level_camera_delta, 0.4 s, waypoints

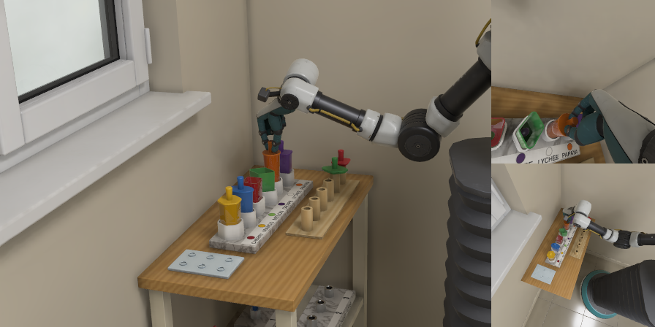R 35 660 1932, -1 100 0, -60 -1 80, 3, tips 15 34 125, 16 59 126, 7 44 65, -10 42 57, -21 41 52. Base. Camera 809, -2 34 94, 100 5 0

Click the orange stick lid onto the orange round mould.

R500514501500500500497t501509498i501491497m500500500r500500500l501500500 B500500500
